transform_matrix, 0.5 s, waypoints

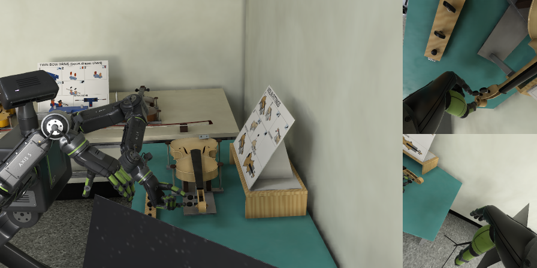R 407 -433 330, 0 0 -100, 100 0 0, 96, tips 15 -12 123, 21 106 124, 4 106 125, -13 107 122, -28 104 102. L 555 -91 118, 97 -23 -10, 11 1 99, 9, tips 15 -30 124, 15 -65 126, 6 -43 74, -10 -40 66, -22 -39 60. Base. Camera 739 -1493 931, -8 92 -38, 100 7 -2
right matrix: 0.000 1.000 0.001 0.407 1.000 0.000 0.002 -0.433 0.002 0.001 -1.000 0.330; gripper: 0.096; thumb: 0.015 -0.012 0.123; index: 0.021 0.106 0.124; middle: 0.004 0.106 0.125; ring: -0.013 0.107 0.122; little: -0.028 0.104 0.102
left matrix: 0.226 0.108 0.968 0.555 0.974 0.007 -0.228 -0.091 -0.032 0.994 -0.104 0.118; gripper: 0.009; thumb: 0.015 -0.030 0.124; index: 0.015 -0.065 0.126; middle: 0.006 -0.043 0.074; ring: -0.010 -0.040 0.066; little: -0.022 -0.039 0.060
base: 0.000 0.000 0.000

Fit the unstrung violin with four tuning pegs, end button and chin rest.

right matrix: 0.000 1.000 -0.001 0.407 1.000 0.000 0.001 -0.433 0.001 -0.001 -1.000 0.329
left matrix: 0.218 0.099 0.971 0.570 0.976 0.008 -0.220 -0.085 -0.030 0.995 -0.095 0.121; gripper: 0.008; thumb: 0.015 -0.029 0.124; index: 0.016 -0.061 0.125; ring: -0.010 -0.041 0.066; little: -0.021 -0.039 0.060
